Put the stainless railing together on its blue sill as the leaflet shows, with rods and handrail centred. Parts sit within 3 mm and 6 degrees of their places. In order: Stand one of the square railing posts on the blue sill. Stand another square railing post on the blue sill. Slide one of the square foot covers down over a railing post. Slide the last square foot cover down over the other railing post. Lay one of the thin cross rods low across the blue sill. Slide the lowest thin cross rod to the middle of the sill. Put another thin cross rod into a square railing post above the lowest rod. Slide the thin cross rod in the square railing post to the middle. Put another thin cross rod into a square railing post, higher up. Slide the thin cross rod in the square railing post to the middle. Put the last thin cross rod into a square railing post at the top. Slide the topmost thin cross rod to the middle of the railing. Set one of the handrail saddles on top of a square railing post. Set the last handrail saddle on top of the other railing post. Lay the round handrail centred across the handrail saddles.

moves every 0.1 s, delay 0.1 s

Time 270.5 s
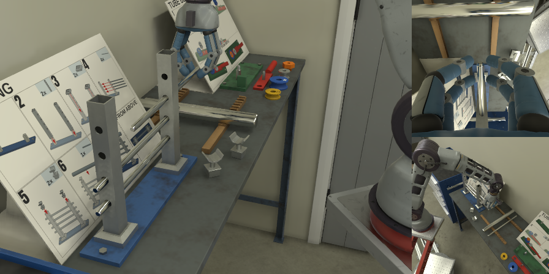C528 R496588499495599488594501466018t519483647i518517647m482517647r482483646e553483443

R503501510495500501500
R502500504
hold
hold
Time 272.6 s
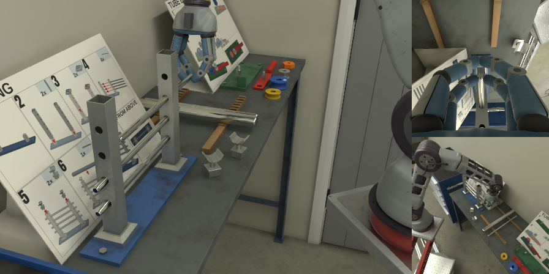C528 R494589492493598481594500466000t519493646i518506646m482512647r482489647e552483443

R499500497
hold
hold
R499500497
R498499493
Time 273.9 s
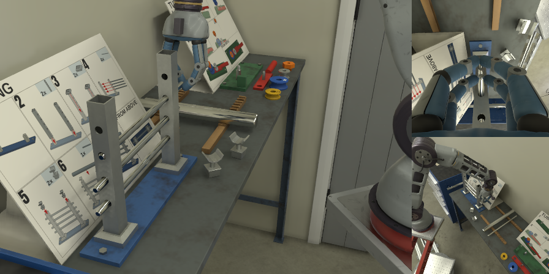C528 R489589479493598481594500466000t519493646i518506646m482512647r482489647e552480436

R496500488
hold
hold
hold
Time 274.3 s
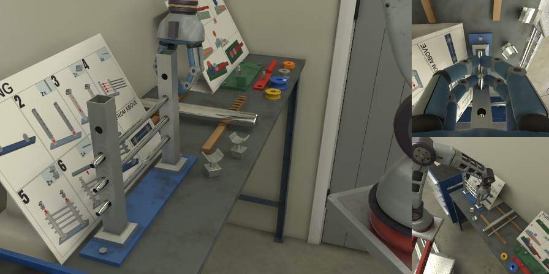C528 R487589474493598481594500466000t519493646i518506646m482512647r482489647e552479433

Rt500501500i500498499m500493498r500506498
Rt500497500i500503500m500498499r500502499
Rt500492500i500508500m500502499r500497499
Rt500491500i500510500m500504499r500495499
Rr500495499
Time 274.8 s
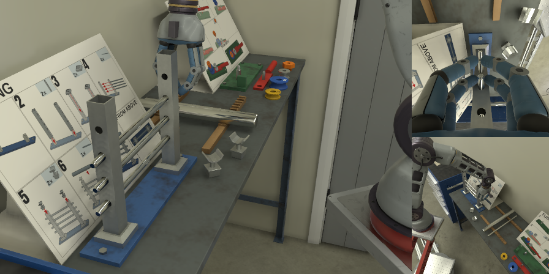C528 R487589474493598481594500466007t519488646i518510646m482514647r482487647e552479433

hold
R502497505500499500500r500499500
R504492514500497501500
R504494525501491502500
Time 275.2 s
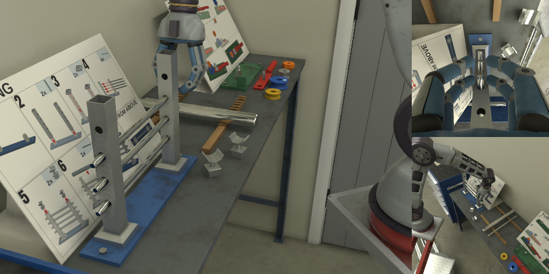C528 R488588475493598480594500467017t519483646i518516646m482517646r482483646e552479434

R501505532501481504500
R499516537502475505500
R498520540502472506500
R499520541502472506500
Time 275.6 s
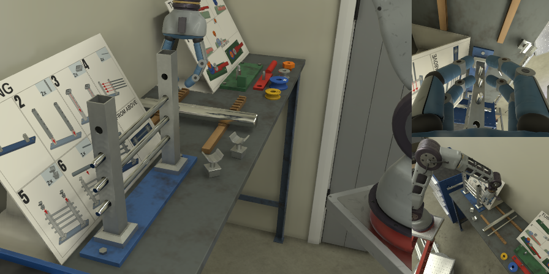C528 R488591489493598480600506494017t519483646i518517646m482517646r482484646e550483441

R499521541502472505500
R498521541503472506500
R498522542503472506500
R498522542502472506500
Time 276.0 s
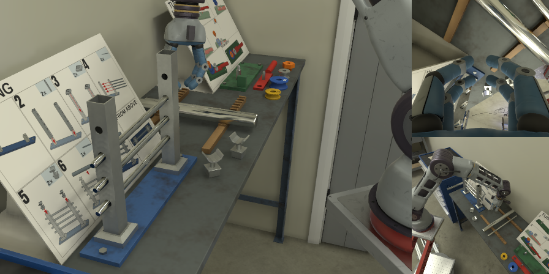C528 R488599506493598480593514534017t519483646i518517646m482517646r482484646e545492453

R498522541502472506500
R498523540503472506500
R499523539503472506500
R498523538502472506500
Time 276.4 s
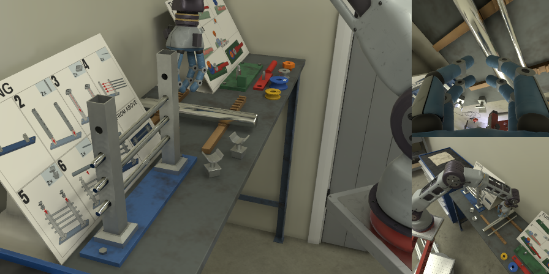C528 R487608523493598480571519568017t519483646i518517646m482517646r482484646e541505466

R498522536502473506500
R497521530502476505500
R499516523502481504500
R499510515502488503500
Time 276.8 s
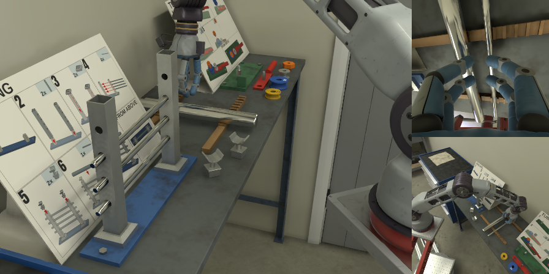C528 R486617537494598480541521589017t519483646i518517646m482517646r482484646e538519476

R500504507501494501500
hold
hold
hold
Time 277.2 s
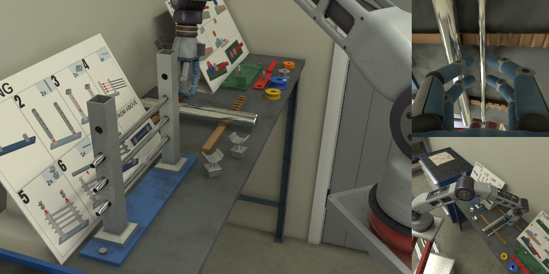C528 R486619540494598480533521592017t519483646i518517646m482517646r482484646e538524479

R499507500
R499514500
R499517500
R500514500501500501500
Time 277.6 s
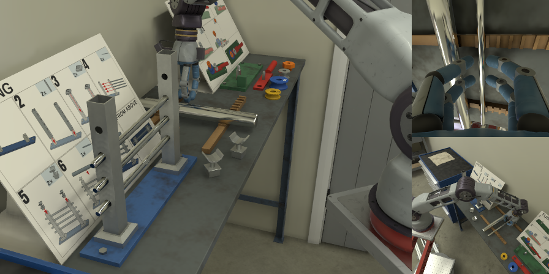C528 R486622540494598480533521592017t519483646i518517646m482517646r482484646e537525479

R499513499
R500510498
hold
R500501500
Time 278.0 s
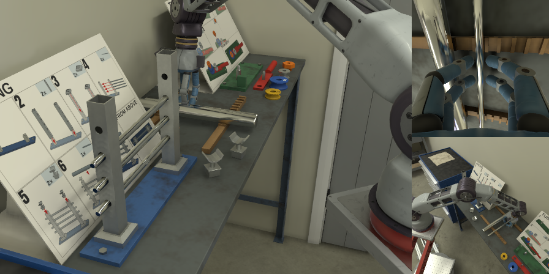C528 R486627539493598481533520592017t519483646i518517646m482517646r482484646e537526480

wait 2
Rt500501500i500499500m500499500r500501500
Rt500505500i500496500m500496500r500504500
hold
Rt500505500i500496500m500496500r500504500
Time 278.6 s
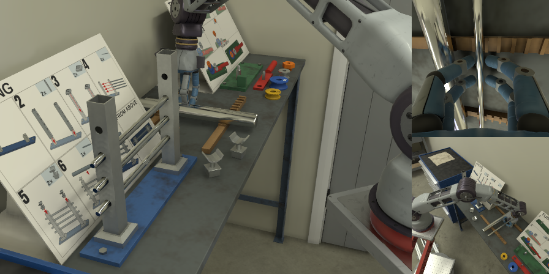C528 R486627539493598481533520592013t519486646i518515646m482515646r482486646e537527480

Rt500505500i500496500m500496500r500505500
Rt500499500i500501500m500498500r500500501
Rt500506497i500491496m500491496r500509496
Rt500512494i500482492m500483492r500518492
R500499500t500518492i500476488m500476488r500524487
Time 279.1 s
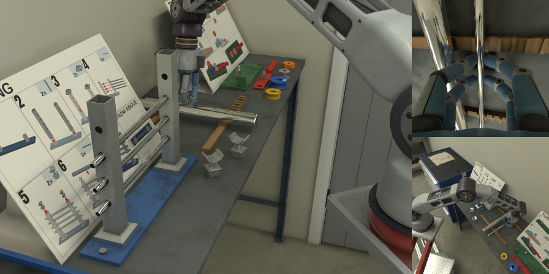C528 R486627539493598481533520592009t519488647i518513646m482513647r482488647e537527480

R500488500t500516492
R501477499500502499500m500478489
R505469496500511498500
R509468493501521497500
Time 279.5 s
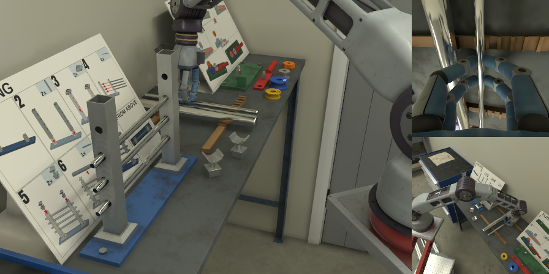C528 R486623539493598481534520592006t519490646i518512646m482511646r482489646e537524479

R512467492502527497500
R513469491502529496500
R514470490501530495500
R513470490501530495500
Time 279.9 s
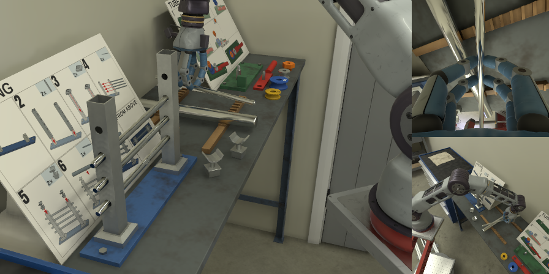C528 R490610536491599486564516575006t519490646i518512646m482511646r482489646e542511473

R513471490501530496500
R513470490502530496500
R514470490502530496500
R513470490501530495500
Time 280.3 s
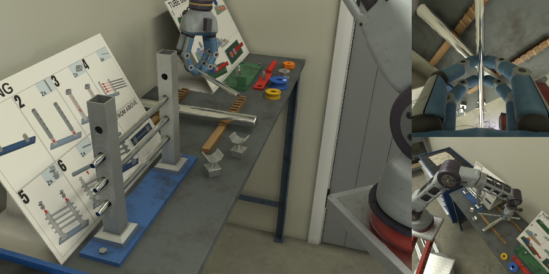C528 R496598532492599492590511542006t519490646i518512646m482511646r482489646e548499465

R513471490501530495500
R512471490502530496500
R513470490502530496500
R511471490501528496500
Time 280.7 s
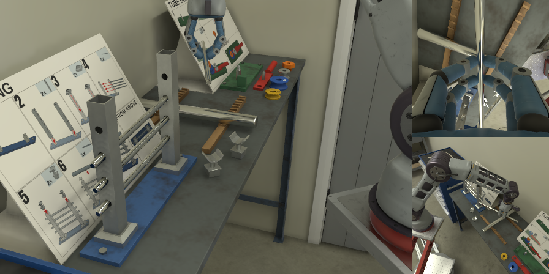C528 R501586528495600497600505500006t519490646i518512646m482511646r482489646e552490456

R507478486501522496500
R501486482500515497500
R497493481500507499500
R496498484
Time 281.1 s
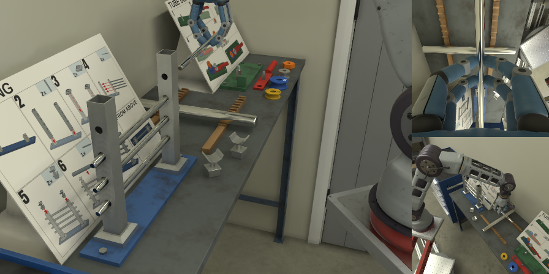C528 R504577522500600500595500468006t519490646i518512646m482511646r482489646e555485449

R497499490500500500500
R498500496
hold
hold
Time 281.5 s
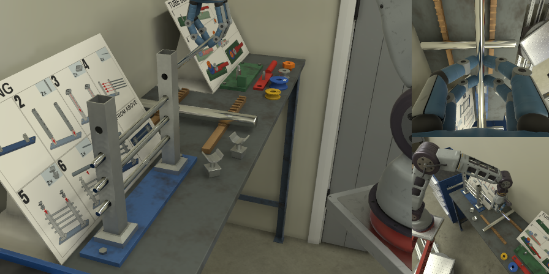C528 R503576518500600500594500466006t519490646i518512646m482511646r482489646e556483446

R500500500
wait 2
R499500497
R497501493
R496500490
R496500490
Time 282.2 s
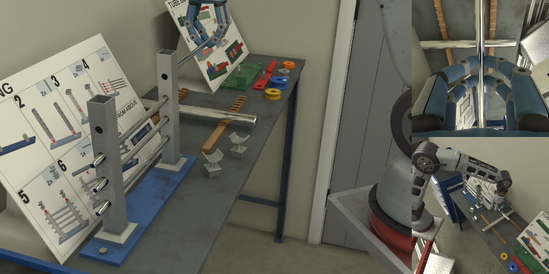C528 R503576516500600500594500466006t519490646i518512646m482511646r482489646e556483446

R495499487
R494500482
R493500478
R491500475
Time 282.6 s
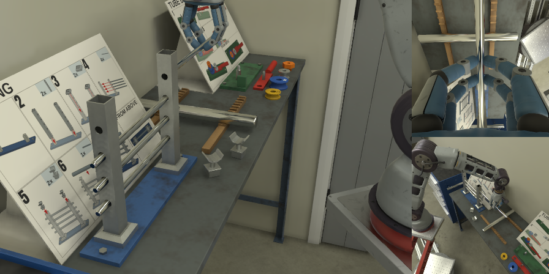C528 R501576511500600500594500467006t519490646i518512646m482511646r482489646e556481442

R489499469
R487499463
R486499459
R486500459
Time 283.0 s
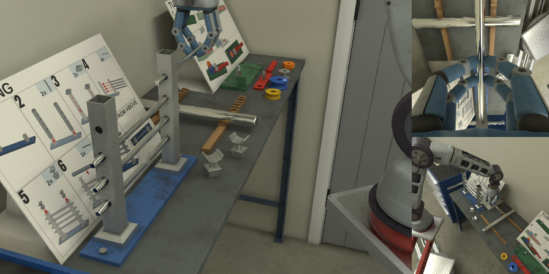C528 R496576498500600500594500467006t519490646i518512646m482511646r482489646e556478435

R486500459
R486500460
R487499465
R491499473
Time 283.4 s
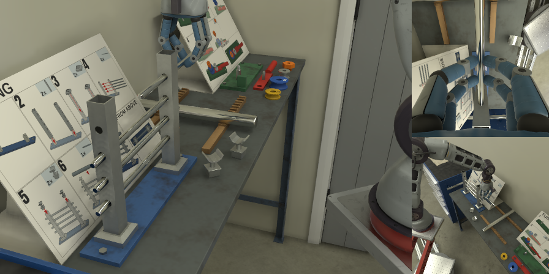C528 R490576482500600501594501466006t519490646i518512646m482511646r482489646e556475427

R495499485
hold
hold
R500500501
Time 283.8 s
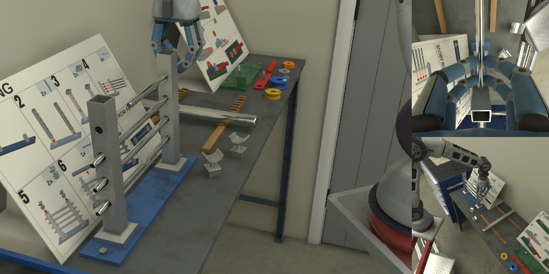C528 R487576474500600500594501467006t519490646i518512646m482511646r482489646e556474424

Rt500511495i500483492m500482492r500517492
Rt500504499i500494498m500494498r500506498
Rt500499500i500501500m500501500r500499500
R500500500
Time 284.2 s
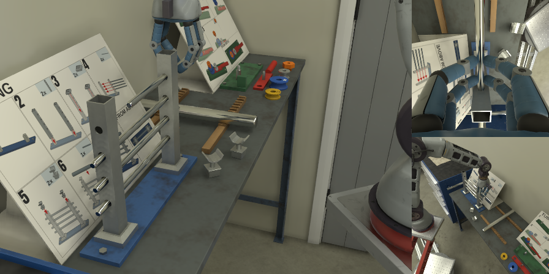C528 R487576475500600500594500467007t519489646i518512646m482512646r482489646e556474424

hold
Rt500499500i500500499m500500499r500500499
Rt500497500i500502500m500502500r500498500
Ri500503500m500503500r500497500
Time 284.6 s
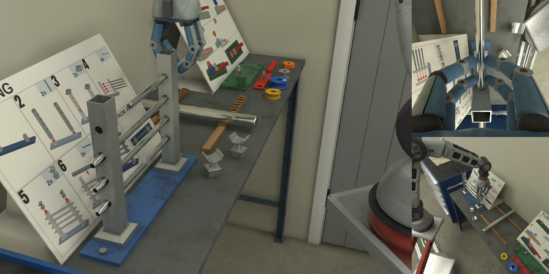C528 R487576475499600500594500467011t519487646i518514646m482514646r482487646e556474424

Ri500502500m500502500
Rt500499500i500501500r500498500
R501500502t500499500m500501500
R504501510t500499500r500499500
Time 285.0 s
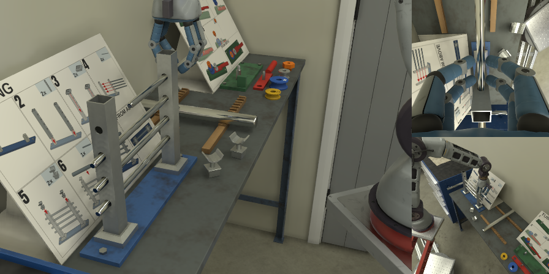C528 R487576475499600500594500467015t519485646i518516646m482516646r482484646e556474424

R508501520t500499500
R511501531
R514500538t500499500i500501500
R514501540497500501500
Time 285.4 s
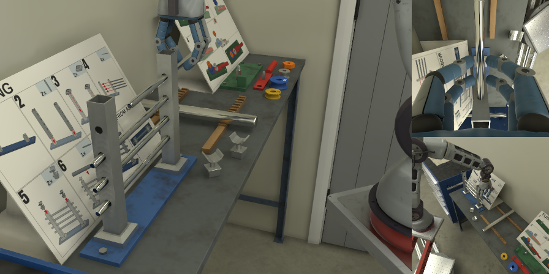C528 R490576482499600500594500466016t519484646i518516646m482516646r482484646e556475428

R513502537494500502500
R510503531491500503500
R508502525490500504500
R506502521490500504500
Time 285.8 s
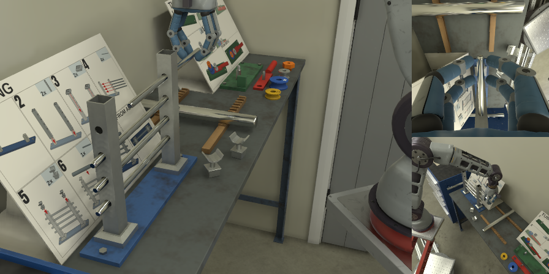C528 R495577496497600492594500466018t519483646i518517646m482517646r482484646e556479437

R505502517492500503500
R503502510495500502500
R502501504
hold
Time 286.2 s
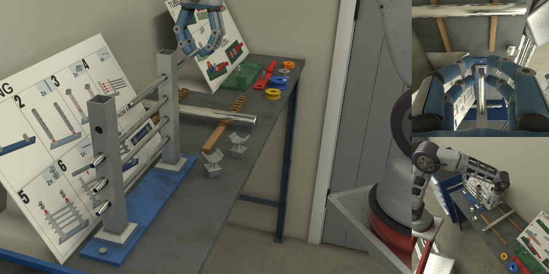C528 R498578503492598481594501466018t519483646i518517646m482517646r482484646e555483446

R500500500
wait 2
Rt500503500i500498500m500498500r500503500
Rt500504500i500497500m500496500r500504500
Rt500504500r500504500
Rt500504500i500497500m500496500r500504500
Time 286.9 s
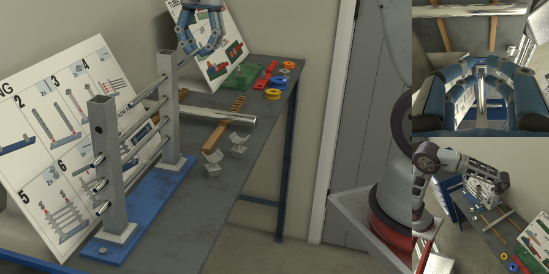C528 R498578503492598480594501466013t519486646i518515646m482514646r482486646e555483446

Rt500504500i500497500m500496500r500505500
Rt500504500i500497501m500501500r500499500
Rt500504500i500496501m500501500r500499500
Rt500504500i500496500
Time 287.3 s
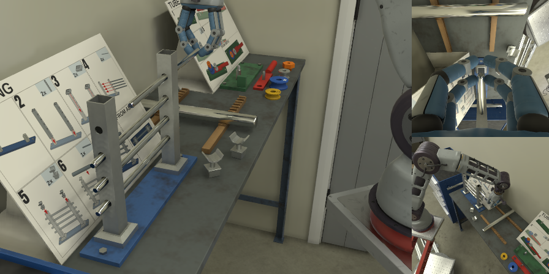C528 R498578503492598480594501466005t519491646i518512647m482514647r482487647e555483446

Rt500504500i500495500
Rt500503500i500494500
R499500496t500501500i500497500m500499500r500501500
R497500490500501499500t500505498i500493496m500492497r500509497
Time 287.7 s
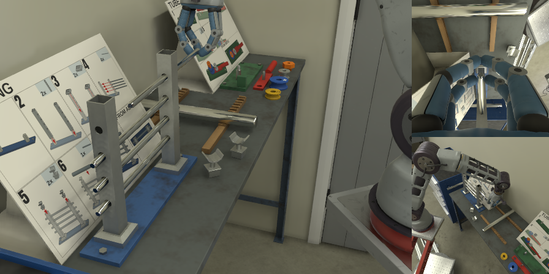C528 R498578503492598480594501466000t519494647i518508647m482514647r482487647e555483446

R494500483t500504498i500495497m500493498r500507498
R492500478
R492500476
R492500477
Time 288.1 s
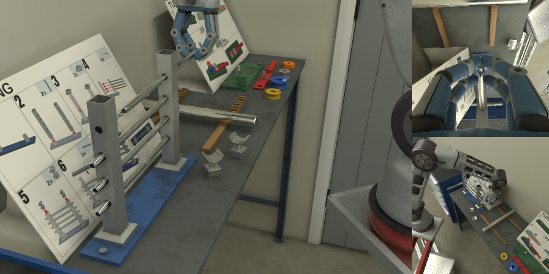C528 R495578496493598481594500466000t519495646i518507646m482513646r482488647e555481442

R494500484
R497500492
R499500498
R500500499r500506498
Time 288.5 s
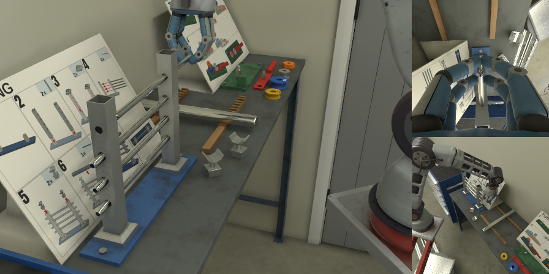C528 R493578490493598481594500466000t519495646i518507646m482512646r482488647e555480439

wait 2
Rt500502499i500496498
R499500499
R498500496
R497500493
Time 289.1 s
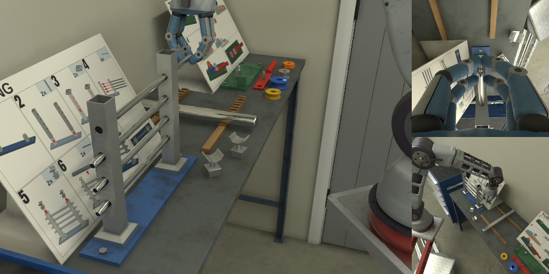C528 R493578490493598480594500466000t519495646i518507646m482513647r482488647e555480438

R497500491
R497500490
R496500488
R495500486
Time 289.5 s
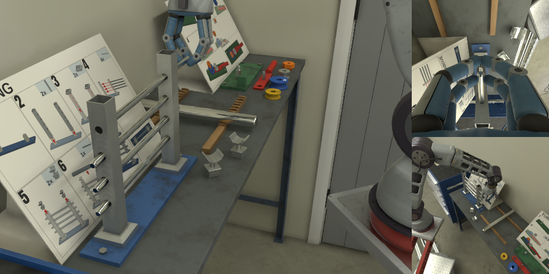C528 R492578487493598480594500466000t519495646i518507646m482513647r482488647e555479437

R494500484
R494500482
R494500481
R494500481
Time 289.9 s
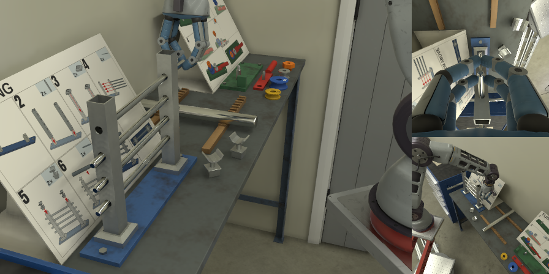C528 R489578480493598481594500466000t519495646i518507646m482513647r482488647e555478433

R493500481
R494500485
R497500492
hold
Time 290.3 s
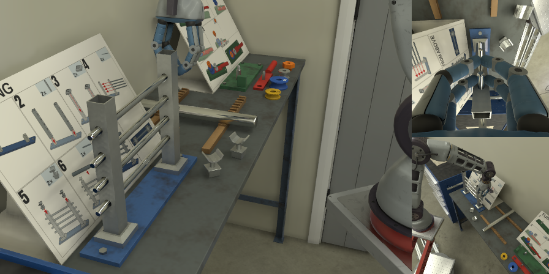C528 R487578473493598481594500466000t519495646i518507646m482513647r482488647e555476430

hold
Rt500500499i500499499m500496498r500504498
Rt500491500i500508500m500504499r500496499
Rt500481501i500517501m500512500r500488500
Rt500479500i500519500m500514500r500485500
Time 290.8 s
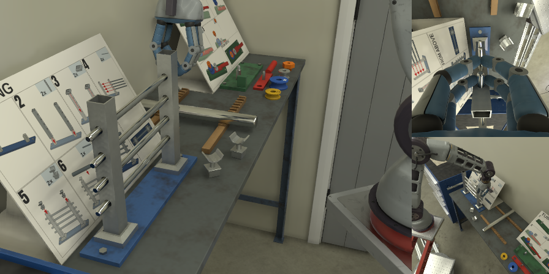C528 R487578473493598480594500466000t519492646i518509646m482513646r482488646e555476430

Rt500486500m500511501
Ri500507500
Rt500499500
Rt500501500
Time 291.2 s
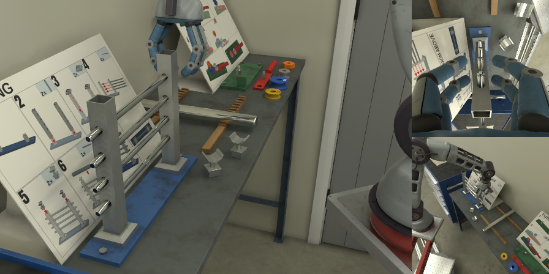C528 R487578473493598480594500466038t519472647i518527646m482526647r482474646e555476430

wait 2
R500499501
R501497503
R504494510500497500500
R509491520501493500500
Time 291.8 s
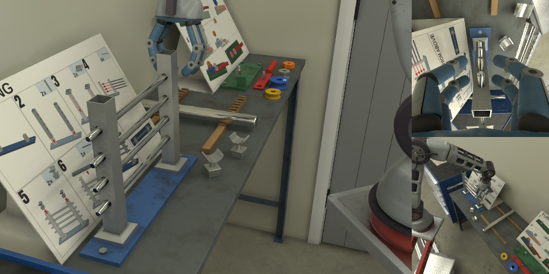C528 R487577473493598480594500466038t519473647i518528647m482527647r482473646e555476430

R516496526502486501500
R522508526503478502500
R527521520504473502500
R529530511505471501500
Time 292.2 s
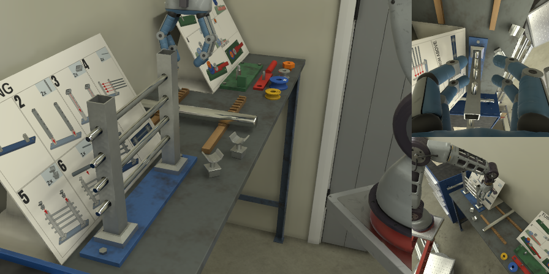C528 R493577482495598482599502484038t519473647i518528647m482527647r482473646e556477433

R531534503505471501500
R530538497505471502500
R529539493505471502500
R527539490505471502500
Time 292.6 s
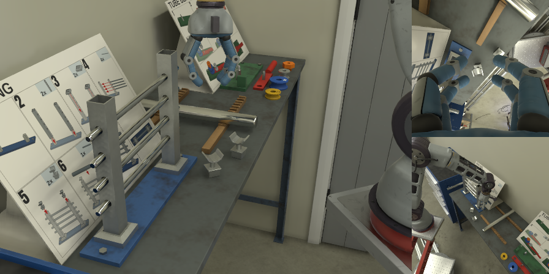C528 R505590485499599487597504525038t519473647i518528647m482527647r482473646e558477435

R525536490504472501500
R522532489504472501500
R517528489505471502500
R514523489505471502500
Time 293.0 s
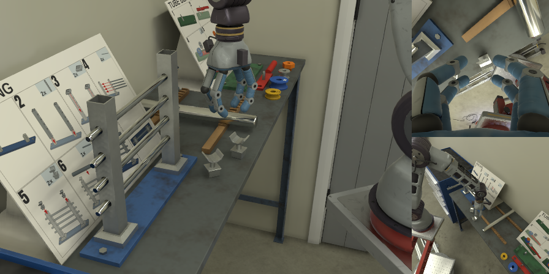C528 R515606481502600493578503562038t519473647i518528647m482527647r482473646e559477435

R510518491504475501500
R506512494503481501500
R503506497502487501500
hold
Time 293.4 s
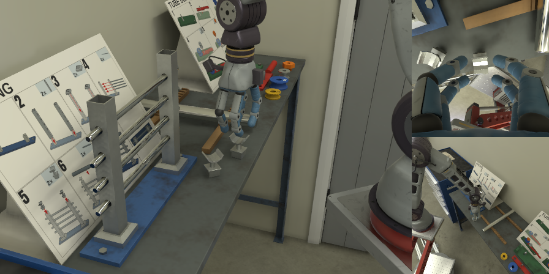C528 R520613477501600499552500586038t519473647i518528647m482527647r482473646e558477435

hold
R500500500500500500500
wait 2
R500508500
R500516500499500500500
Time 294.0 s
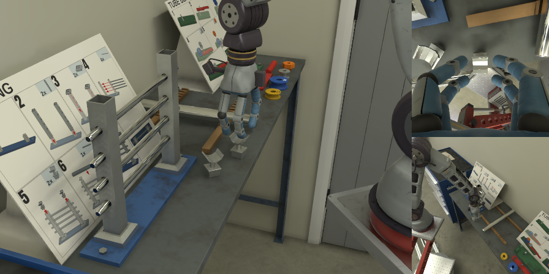C528 R520614477500600500547500588038t519473647i518528647m482527647r482473646e558477434

R500521500
R500520500
R500518500
R500514500
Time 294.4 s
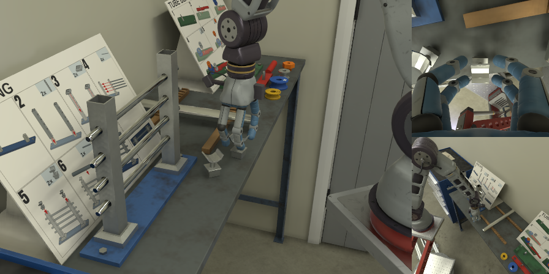C528 R520622477500600499547501588038t519473647i518528647m482527647r482473646e554480439

R500508500
hold
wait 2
Rt500503500i500496500m500496500r500503500
Rt500505500i500495500m500495500r500505500
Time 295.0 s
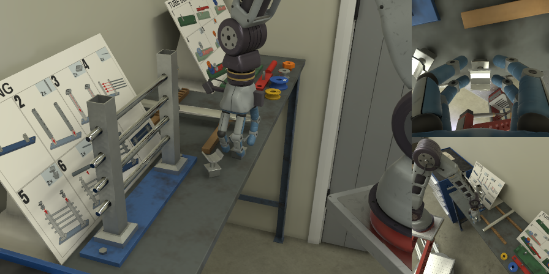C528 R520625477500600499547501588038t519473647i518527647m482527647r482473646e552482441

Rt500505500i500495500m500494500
Rt500505500i500495500m500494500r500504500
Rt500505500i500495500m500494500r500504500
Rt500505500i500495500m500494500r500504500
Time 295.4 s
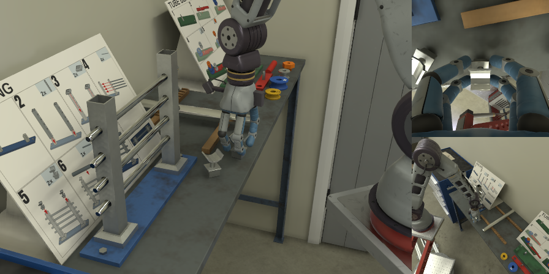C528 R520625477500600499547501588026t519480646i518521647m482520647r482478646e552482441

Rt500505500i500495500m500494500r500504500
Rt500505500i500495500m500494500r500504500
Rt500505500i500495500m500499500r500504500
Rt500505500i500495500r500504500
